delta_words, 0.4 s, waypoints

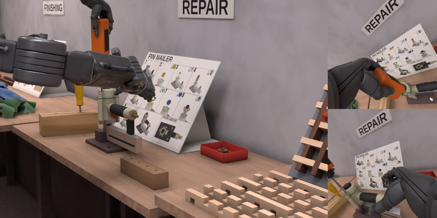R -92 226 1456, -49 47 74, 83 0 55, 71, tips 13 -3 105, 17 81 106, 4 81 105, -11 82 102, -23 82 89. L -185 66 1585, 0 100 5, -56 4 -83, 35, tips 19 -13 105, 21 -62 106, 4 -59 105, -10 -57 101, -24 -55 92. Base. Camera 422, 0 19 98, 100 0 0

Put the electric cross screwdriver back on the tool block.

R left 1 up 1 tipnear 1 close 1t500500500i500499500m500501500r500500500l500499500 L right 1 up 3 away 1 ccw 6 close 15t501453479i497526491m500514495r500508497l500500500 B501501500
